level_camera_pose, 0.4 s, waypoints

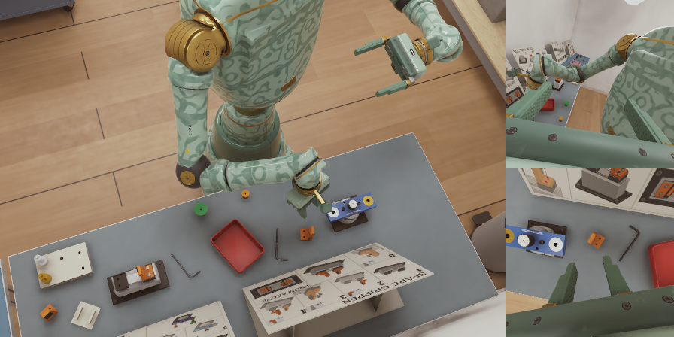R 223 1258 428, 18 97 -17, -74 2 -67, 39. L 341 989 690, -92 7 -38, -39 -9 92, 110. Base. Camera 2288, 5 92 39, 100 -5 0
R556815357518597483426502433039 L585747422408507462461491592110 B500500500

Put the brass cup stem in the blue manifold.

R519812347499599483404494471039
